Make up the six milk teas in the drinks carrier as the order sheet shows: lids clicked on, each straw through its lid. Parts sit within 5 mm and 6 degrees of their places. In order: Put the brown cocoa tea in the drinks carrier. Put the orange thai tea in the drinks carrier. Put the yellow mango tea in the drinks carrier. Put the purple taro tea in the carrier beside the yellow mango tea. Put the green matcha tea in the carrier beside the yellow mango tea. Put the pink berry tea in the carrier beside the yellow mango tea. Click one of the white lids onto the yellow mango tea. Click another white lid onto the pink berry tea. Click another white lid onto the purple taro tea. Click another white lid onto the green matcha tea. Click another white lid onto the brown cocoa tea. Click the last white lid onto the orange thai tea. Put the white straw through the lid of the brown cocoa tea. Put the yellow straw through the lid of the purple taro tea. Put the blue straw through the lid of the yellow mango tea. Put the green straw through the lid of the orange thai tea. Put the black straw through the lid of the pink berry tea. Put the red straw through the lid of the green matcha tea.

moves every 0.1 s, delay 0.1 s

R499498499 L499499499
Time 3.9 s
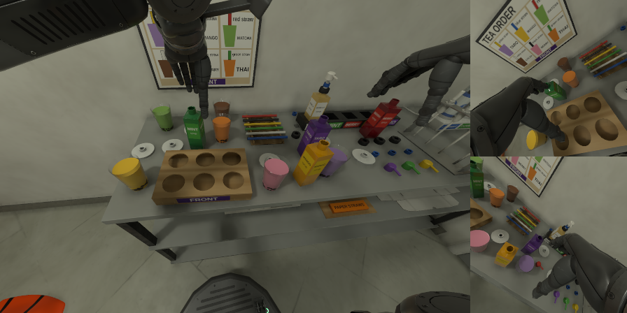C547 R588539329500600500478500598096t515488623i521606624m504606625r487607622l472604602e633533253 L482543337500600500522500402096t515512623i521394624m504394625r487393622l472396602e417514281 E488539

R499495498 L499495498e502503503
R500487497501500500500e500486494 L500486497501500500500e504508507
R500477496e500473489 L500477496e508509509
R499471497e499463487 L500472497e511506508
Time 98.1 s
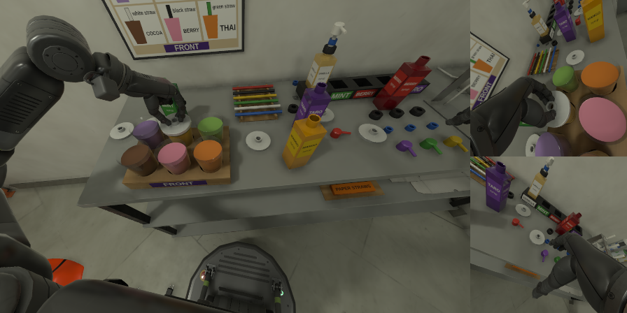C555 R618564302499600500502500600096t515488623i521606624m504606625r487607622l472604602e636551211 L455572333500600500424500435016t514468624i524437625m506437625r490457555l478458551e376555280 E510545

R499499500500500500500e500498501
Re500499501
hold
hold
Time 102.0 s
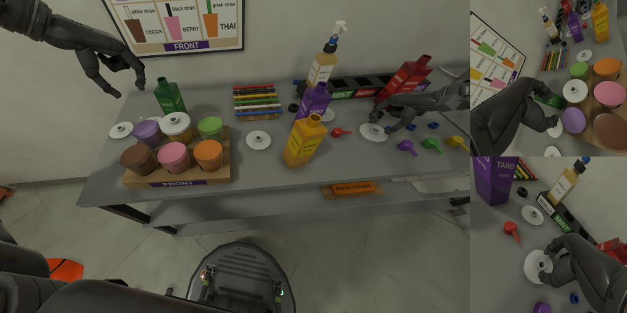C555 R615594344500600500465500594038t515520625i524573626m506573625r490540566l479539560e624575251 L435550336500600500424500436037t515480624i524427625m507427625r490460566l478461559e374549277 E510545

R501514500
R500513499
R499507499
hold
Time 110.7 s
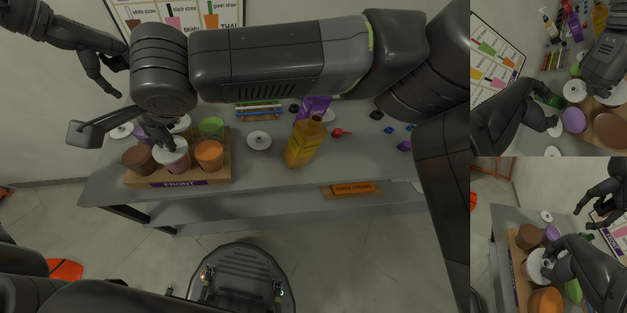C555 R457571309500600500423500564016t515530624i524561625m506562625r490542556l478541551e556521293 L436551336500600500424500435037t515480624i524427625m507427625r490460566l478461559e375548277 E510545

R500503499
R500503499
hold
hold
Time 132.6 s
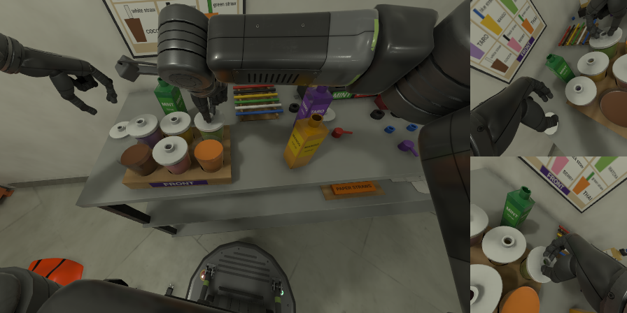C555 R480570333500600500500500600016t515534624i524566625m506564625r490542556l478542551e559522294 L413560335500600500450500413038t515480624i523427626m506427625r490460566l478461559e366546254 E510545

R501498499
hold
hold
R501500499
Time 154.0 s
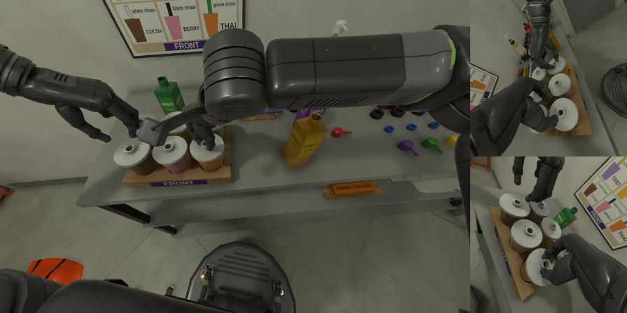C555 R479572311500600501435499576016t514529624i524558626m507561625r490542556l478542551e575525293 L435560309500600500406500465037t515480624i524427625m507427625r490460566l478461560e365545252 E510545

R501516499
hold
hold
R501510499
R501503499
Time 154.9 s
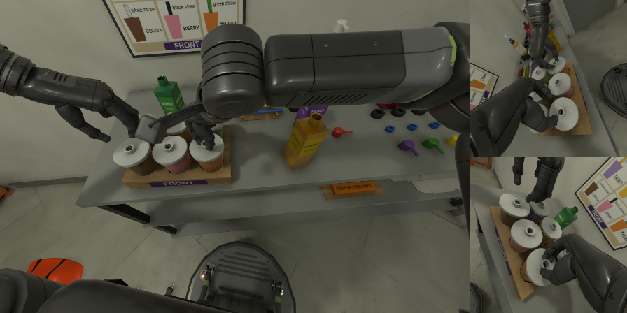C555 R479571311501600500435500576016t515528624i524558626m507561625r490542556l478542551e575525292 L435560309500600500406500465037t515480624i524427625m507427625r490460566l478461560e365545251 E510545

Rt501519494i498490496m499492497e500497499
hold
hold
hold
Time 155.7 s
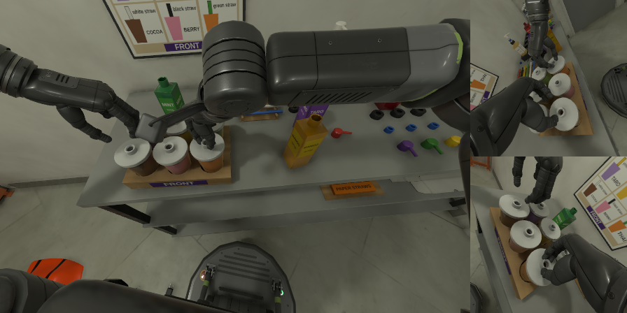C555 R480571311500600501435500576016t513529624i524558626m506561625r490542556l478542551e576524292 L435561309500600500406500465037t515480624i524427625m507427625r490460566l478461560e365545251 E510545

R501502498
R501501498t503518494
R501499498
hold
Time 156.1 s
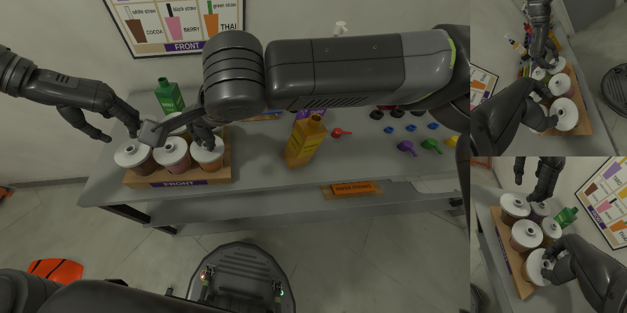C555 R480572311500600501435500576016t513529624i524558626m506561625r490542556l478542551e575525292 L435561309500600500406500465037t515480624i524427625m507427625r490460566l478461560e365545252 E510545

hold
R501500499t502509498i499495498m500496498
Rt499500500i500499500m500499500
Rt500499500i500501500m500501500
Rt500499500i500502500m500502500
R501500499500501500500t500499500i500503500m500503500
R501499499t500498500i500503500m500503500
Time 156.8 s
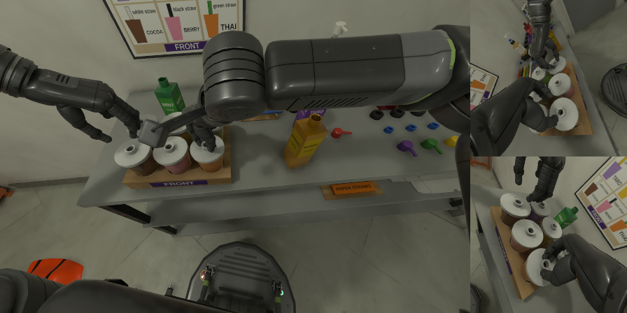C555 R480572311500600501435500576020t513526624i524560626m506562625r490542556l478542551e576525292 L435561309500600500406500465037t515480624i524427625m507427625r490460566l478461560e365545252 E510545

R501493499500500500500t501491500i500513500m500508500r500500503l500499503
R501486499t502489500i500516499m500509500r500499504
R501478499t501494500i500510500r500497504l501498506
R501474499t501501500i500502500r500499505
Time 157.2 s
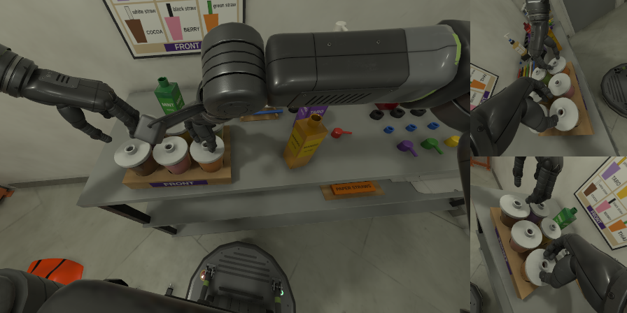C555 R480571311500600500436500577032t514521624i524568626m506568625r490542558l478541552e575524292 L435561309500600500406500465037t515480624i524427625m507427625r490460566l478461560e365545252 E510545

R500476499i500498500r500499505l500500503
R500482499t500503500r500501503l500500502
R501490498r500500502l500500502
Rr500500502
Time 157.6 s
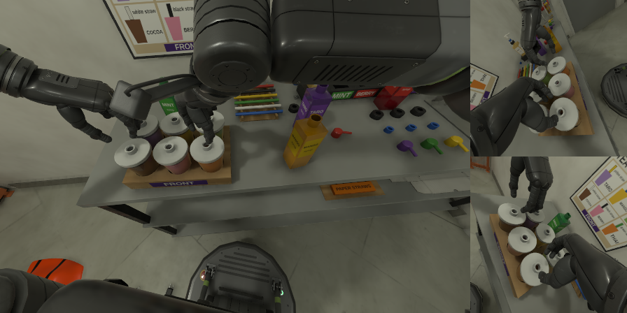C555 R480561311500600500436500577038t515520624i524573625m506573626r490540564l478540558e575520291 L435561309500600500406500465037t515480624i524427625m507427625r490460566l478461560e365545252 E510545

R501499499
hold
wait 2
L501498499
R501495498 L501495498
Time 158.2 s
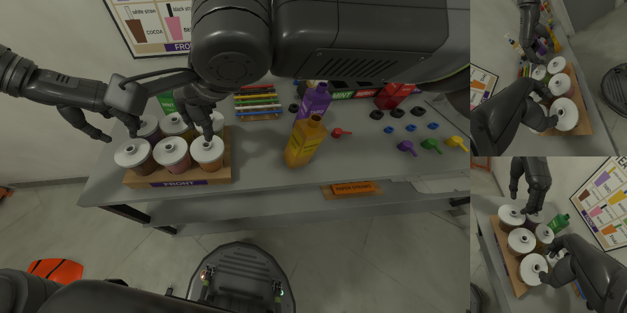C555 R480560311500600500436500577038t515521624i524573625m506573626r490540566l478540559e575520291 L435561309500600500406500465037t515480624i524427625m507427625r490460566l478461560e365545252 E510545

R501489498e498499500 L501489498501500500500e500492498
R501483498501500500500e497497499 L501483498e499484496
R500478498e496492497 L501478498e500478496
R501475497e496489496 L501475498e500479500
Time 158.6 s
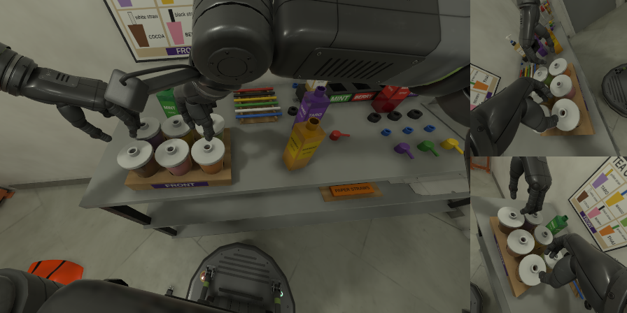C555 R480560312500600501436500577038t515521624i524573625m506573626r490540566l478540559e575521291 L435560310500600501406501465037t515480624i524427625m507427625r490460566l478461560e365544252 E510545

R501470499e496487495 L501470499e502481504
R501475499e496487496 L501474499e501483503
R501479500e497487496 L501479499e501484500
R501484499e497488496 L501484499e501486498
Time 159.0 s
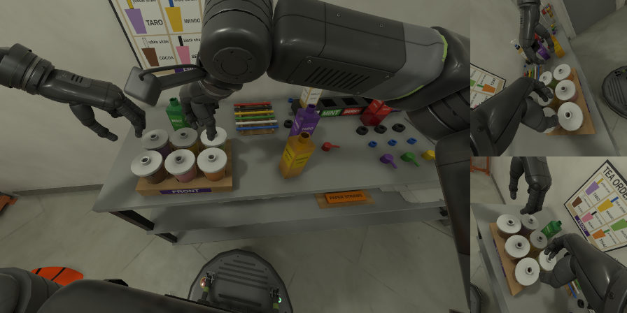C552 R481559318500600501436499577038t515521624i524573625m506573626r490540566l478540559e575527296 L436560316501600501406501465037t515480624i524427625m507427625r490460566l478461560e367548261 E510545

R501484499e498489496 L501484499e501487499
R501485499e497489497 L501484499e501488499
R501484499e497489497 L501484499e501487499
R501484499e497488497 L501484499e501486498
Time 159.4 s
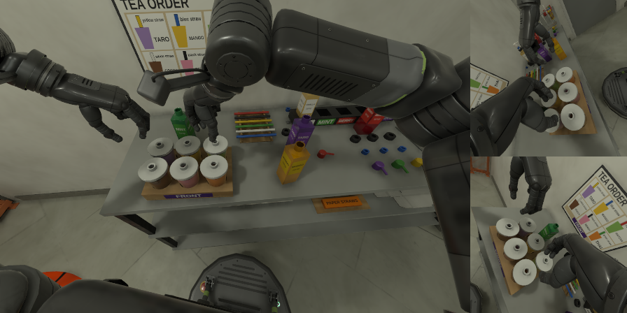C550 R482561321500600501436499577038t515521624i524573625m506573626r490540566l478540559e575529298 L437561320500600500406501465037t515480624i524427625m507427625r490460566l478461560e368549264 E510545

R501482499e497486496 L501482500e501485499
R501478499e497484496 L501478500e501482500
R501478499e497483496 L501477499e501480499
R501477499e496483496 L501476499e501480500
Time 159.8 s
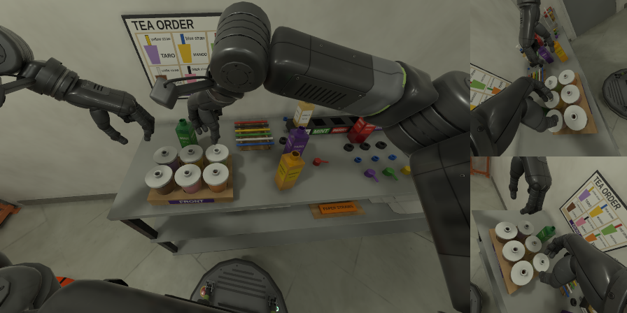C548 R482562325501600501436499577038t515521624i524573625m506573626r490540566l478540559e575532300 L438563324500600500406501466037t515480624i524427625m507427625r490460566l478461560e369551269 E510545

R501479500e497484497 L501478500e501481500
R501479500e496485498 L501479500e502482501
R501479500e496485498 L501479500e501483500
R501479499e497485498 L501479500e501482500
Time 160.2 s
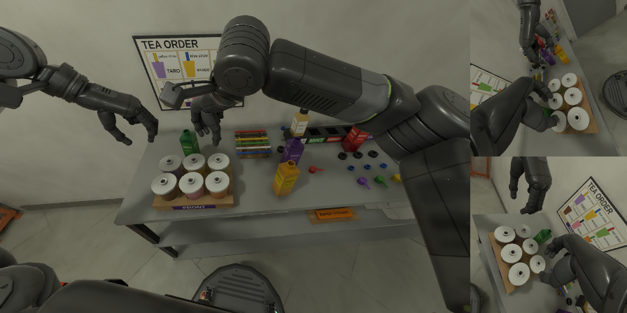C546 R483564330500600501436499577038t515521624i524573625m506573626r490540566l478540559e575537303 L438564328500600500406501466037t515480624i524427625m507427625r490460566l478461560e370555273 E510545

R501480499e497487498 L501480499e501483500
R501482499e497489499 L502482499e501485500
R501482500e496489499 L502481499e501485500
R501483500499500500500e496489500 L501482500e501483500
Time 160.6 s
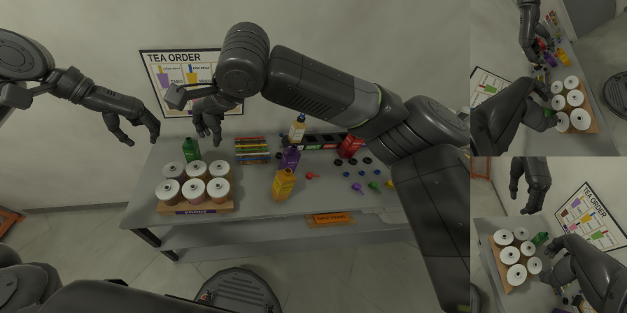C545 R483564332500600501436499577038t515521624i524573625m506573626r490540566l478540559e575540304 L439565330500600501406501466037t515480624i524427625m507427625r490460566l478461560e371556276 E510545

R502486500e496493500 L501485500e500485498
R501491499e496499501 L501492500e500491498
Re496503501
hold
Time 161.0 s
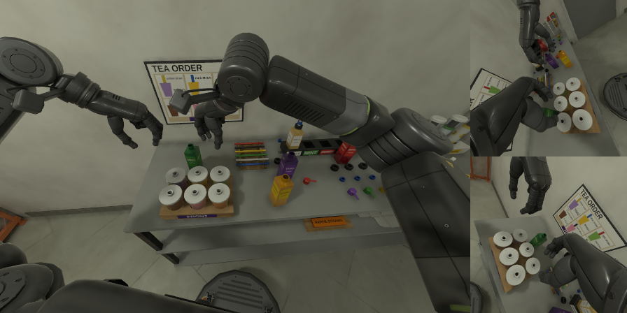C545 R484567334500600500436500577038t515521624i524573625m506573626r490540566l478540559e574545305 L439567332500600501406501465037t515480624i524427625m507427625r490460566l478461560e372559277 E510545

hold
L501497498500500500500
hold
hold
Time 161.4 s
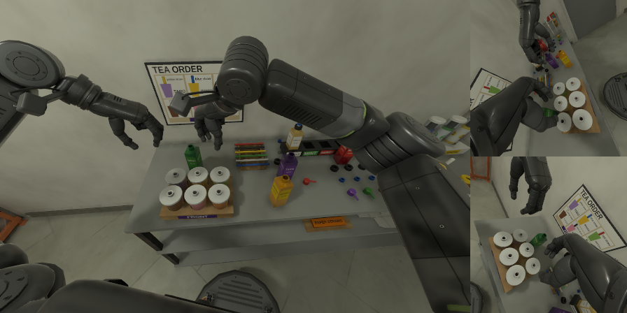C545 R484567334500600500436500577038t515521624i524573625m506573626r490540566l478540559e574546306 L439568332500600500406501466037t515480624i524427625m507427625r490460566l478461560e372559277 E510545

B500499504
R501499499 B499497511
B498495520
B498493529
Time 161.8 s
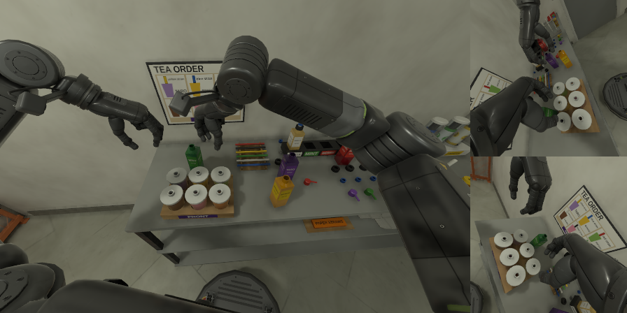C545 R484567334500600500436500577038t515521624i524573625m506573626r490540566l478540559e573546306 L439568332500600500406501466037t515480624i524427625m507427625r490460566l478461560e372559276 E510545

B497490538
B496488546
B496486552
B496485559
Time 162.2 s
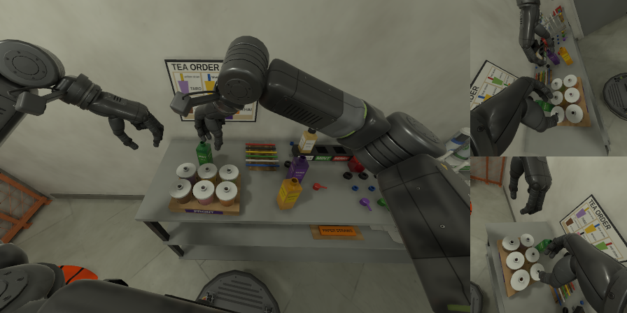C545 R484567333500600500436500577038t515521624i524573625m506573626r490540566l478540559e573546306 L439568332500600500406501466037t515480624i524427625m507427625r490460566l478461560e372559274 E510545

B496483566
B495482571
B495481574
B495480579
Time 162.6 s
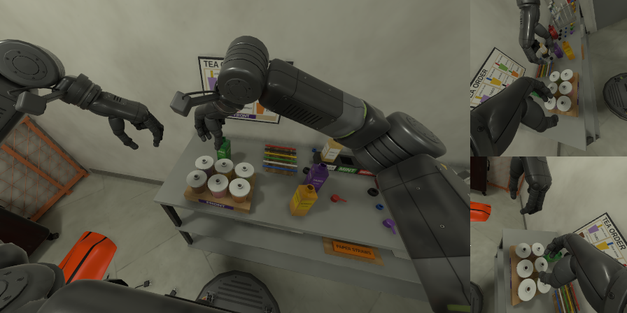C545 R484567334500600500436500577038t515521624i524573625m506573626r490540566l478540559e574546305 L439568332501600500406501466037t515480624i524427625m507427625r490460566l478461560e372559277 E510545

B495479582
B495479583
B494478584
B494478585
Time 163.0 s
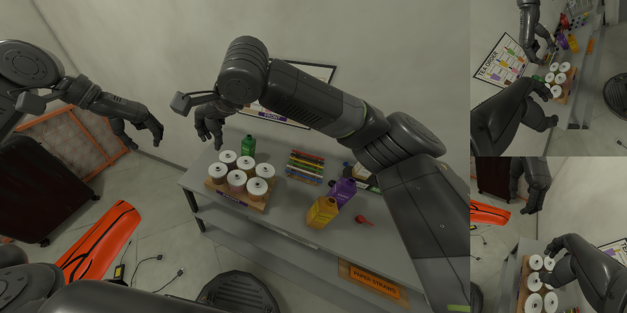C544 R484567334500600500436500577038t515521624i524573625m506573626r490540566l478540559e573546307 L439568332501600500406501466037t515480624i524427625m507427625r490460566l478461560e372559273 E510545

B495478584
B495479582
B495480578
B495482573
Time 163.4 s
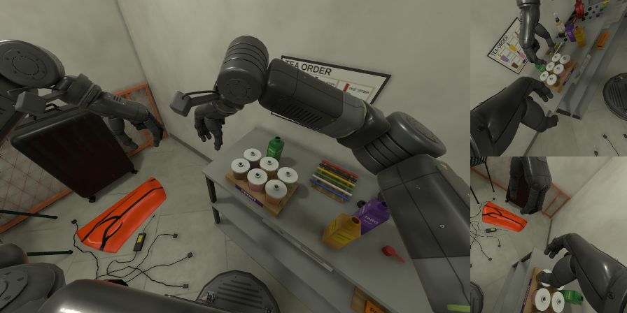C544 R484567334501600500436500577038t515521624i524573625m506573626r490540566l478540559e573546308 L439567332501600500406501466037t515480624i524427625m507427625r490460566l478461560e372559273 E510545

B496483568
B496483564
B496485557
B496487551
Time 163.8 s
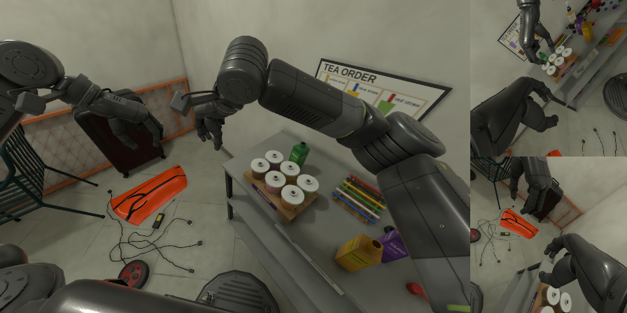C544 R484567334501600500436500577038t515521624i524573625m506573626r490540566l478540559e574546306 L439568332501600500406501466037t515480624i524427625m507427625r490460566l478461560e372559277 E510545

B497489544
B497491536
B498493527
B498496518
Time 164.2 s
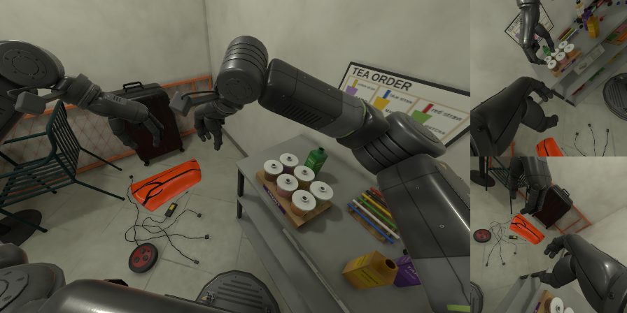C544 R484567334500600500436500577038t515521624i524573625m506573626r490540566l478540559e573546306 L439567332500600500406501466037t515480624i524427625m507427625r490460566l478461560e372559277 E510545

B499498509
hold
hold
hold
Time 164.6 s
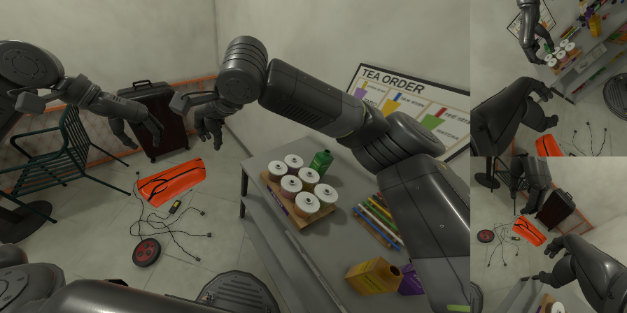C544 R484567334500600500436500577038t515521624i524573625m506573626r490540566l478540559e573546306 L439567332501600500406501466037t515480624i524427625m507427625r490460566l478461560e372559277 E510545

hold
hold
hold
hold
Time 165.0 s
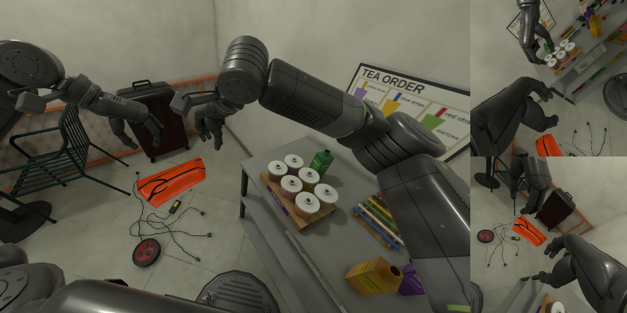C544 R484567334500600500436500577038t515521624i524573625m506573626r490540566l478540559e573546306 L439567332500600500406500466037t515480624i524427625m507427625r490460566l478461560e372559277 E510545

hold
E490498
E465495
E432491
E401488
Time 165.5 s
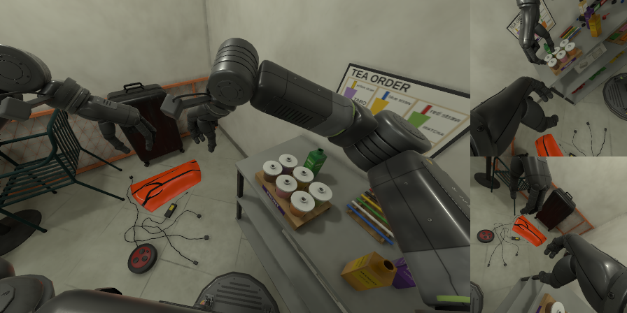C544 R476567332500600500430500572038t515521624i524573625m506573626r490540566l478540559e568547311 L432568327500600500409501459037t515480624i524427625m507427625r490460566l478461560e369559268 E506544

E384486
E384486
E404488
E438492
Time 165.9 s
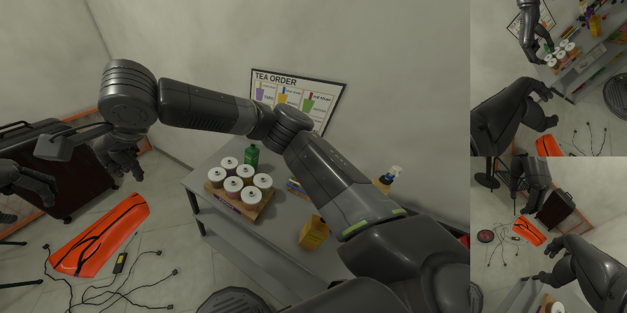C541 R433568309500600500405500533038t515521624i524573625m506573626r490540566l478540559e525548332 L396569285500600500437501422037t515480624i524427625m507427625r490460566l478461560e366560204 E479541

hold
hold
hold
hold
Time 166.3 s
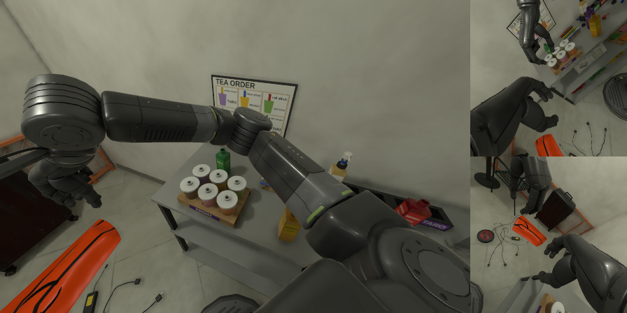C539 R422569298500600500402500517038t515521624i524573625m506573626r490540566l478540559e508548334 L388569268500600501450501413037t515480624i524427625m507427625r490460566l478461560e372561183 E470540

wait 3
Rt500497500i499504501m500496498
Rt500488501i497514502m499483488
Rt500477501i495525501m499473471
Rt500472499i494526498m500478461
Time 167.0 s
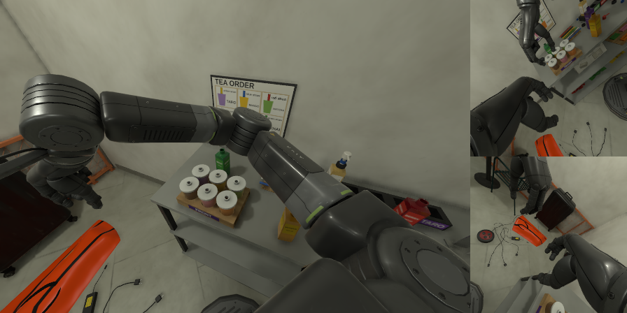C539 R421569298500600500401500517044t515513625i522583627m505561617r490540566l478540559e508548334 L388569267500600500450501413037t515480624i524427625m507427625r490460566l478461560e372561182 E470540

Rt500479497i494517496m501489467
hold
Rm501498493
Rm500500495
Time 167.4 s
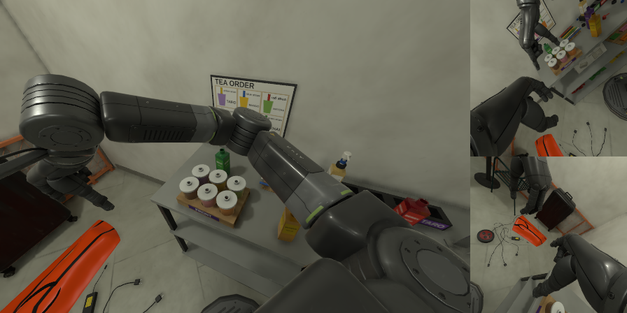C539 R421569298500600500401500517071t515488623i515605624m506544579r490540566l478540559e508548334 L388569267500600500450501413037t515480624i524427625m507427625r490460566l478461560e372561182 E470540

hold
hold
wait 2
R509504506500503499500t500511502i500495502
R518509514501507499500t500516502i500490502
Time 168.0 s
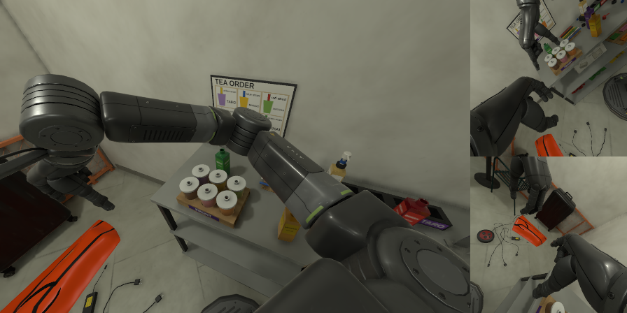C539 R421569298500600500401500517072t515488623i515605624m506544574r490540566l478540559e508548334 L388569267500600500450501413037t515480624i524427625m507427625r490460566l478461560e372561182 E470540

R529515523501512498500t500516501i500488501
R538520529502516497500t500511500i500488500
R541523532502518496500t500511500i500490500
R541523533502518496500t500513500i500489500
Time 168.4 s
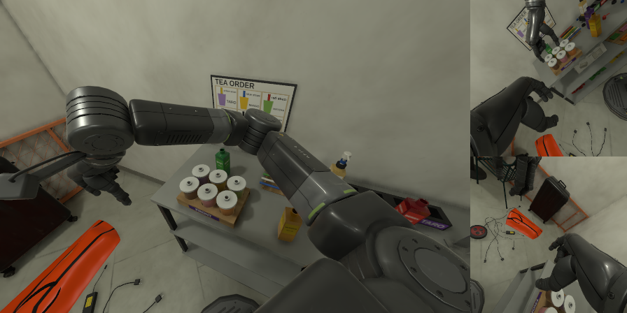C539 R429574304502600501404502529049t515504625i515593626m506544574r490540566l478540559e517551338 L388569268500600501450501413037t515480624i524427625m507427625r490460566l478461560e372561183 E470540

R541523533502518496500t500513500i500489500
R541523533502517496500t500510500i500490500e536507508
R541524533502517496500t500509500i500488500
R541523533502517496500t500502500i500493500
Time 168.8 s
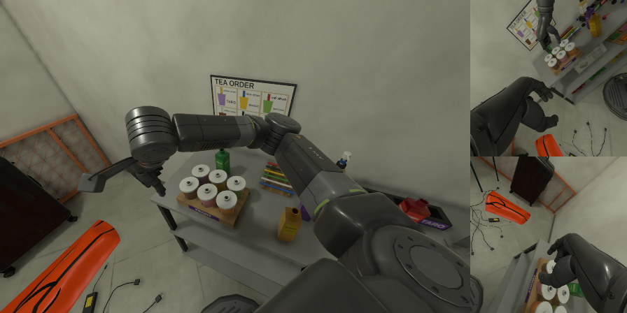C539 R448585320509600503416506555026t515520625i515578626m506544574r490540566l478540559e532555342 L388569267500600501450501413037t515480624i524427625m507427625r490460566l478461560e372561182 E470540

R541523533502518496500t500500499i500496499m500500499r500500499l501500499
R541523533502518496500t501501500i500497500m501500500r500500499l501499500
R541524533502518496500t500504500i499495500m500500501r500500501
R541523533502517496500m500500501r500500501l500500501e534505498
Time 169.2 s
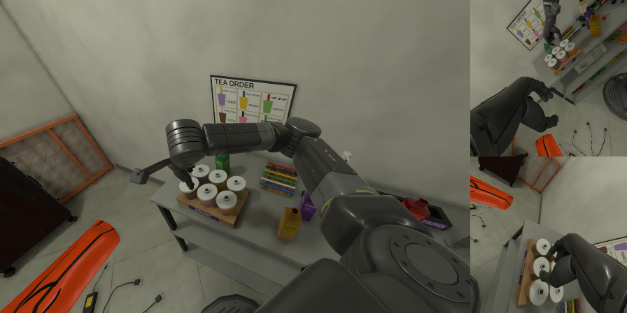C539 R462594332514599502431508572019t515523624i515570625m506544574r490540566l479540559e546560344 L388569267500600501450501413037t515480624i524427625m507427625r490460566l478461560e372561182 E470540

R541523533502517496500i500497499m499500500r500501500
R541523534503518496500t500502499i500497499m500500498r500500498l500500499
R541524533503518496500t500501500i500499500m500500499r500500499l500500499
R541524533502517496500i500501500m500500501r500500501l500499500
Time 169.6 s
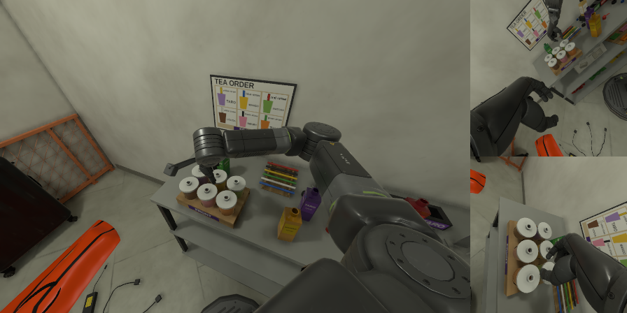C539 R481604347520598501454509588012t515527624i515565625m506544574r490541566l479539560e560563342 L388569267500600501450501413037t515480624i524427625m507427625r490460566l478461560e372561182 E470540

R540523534502517496500m500500501r500500501l500500501
R541524534502518496500i500501500
R541524533502518496500e521504493
R541524533502518496500e517502494
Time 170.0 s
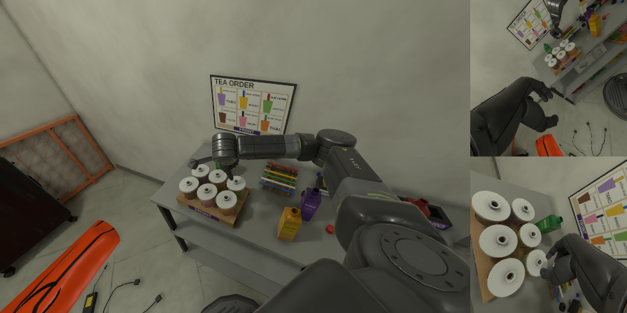C539 R497614361526597498478508597012t515528624i515566625m506544574r490540566l479539560e570566339 L388569267500600501450501413037t515480624i524427625m507427625r490460566l478461560e372561182 E470540

R540524534503518496500
R540524533503517496500
R540524534503517497500
R540525533502517497500
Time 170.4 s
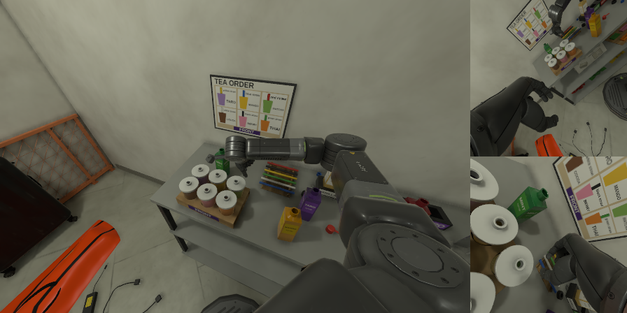C539 R514625374530595493503506600012t515528624i515566625m506544574r490540566l479539560e576568337 L388569267500600501450501413037t515480624i524427625m507427625r490460566l478461560e372561182 E470540

R540526533502517496500
R538526532502517496500e498506499
R535532529502516497500e494508500
R530535525502513498500
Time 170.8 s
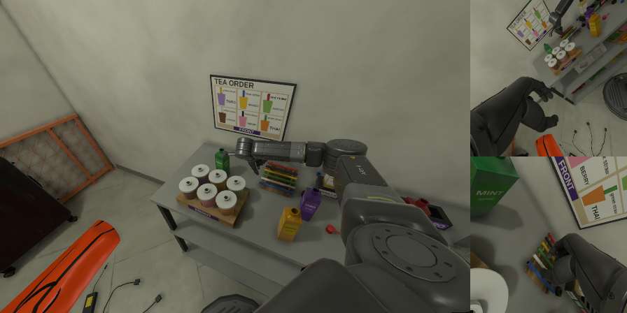C539 R530636388533594488528503596012t515528624i515566625m506544574r490540566l479539560e577571336 L388569267500600501450501413037t515480624i524427625m507427625r490460566l478461560e372561182 E470540

R519533515502507498500
R508526506502503499500
R501515500
hold
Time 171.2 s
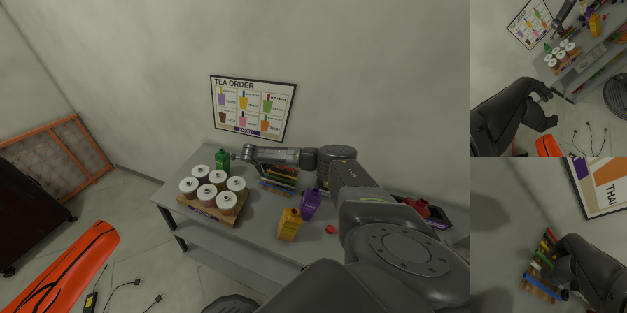C539 R538649395533593485540500592012t515528624i515566625m506544574r490540566l479539560e574576335 L388569267500600500450500413037t515480624i524427625m507427625r490460566l478461560e372561182 E470540

R500499499500500500500
hold
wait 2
R499499500
R499500500
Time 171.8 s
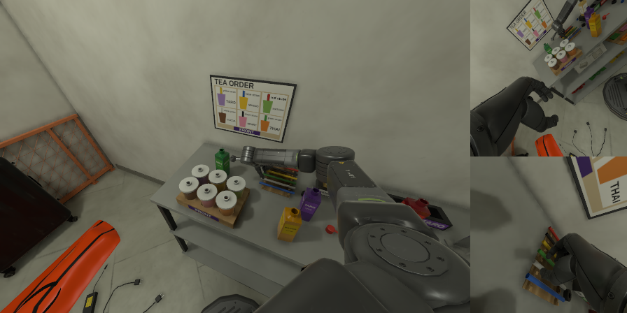C539 R538650395533593486540500592012t515528624i515566625m506544574r490540566l479539560e573577335 L388569267500600500450500413037t515480624i524427625m507427625r490460566l478461560e372561182 E470540

R499500499
hold
hold
hold
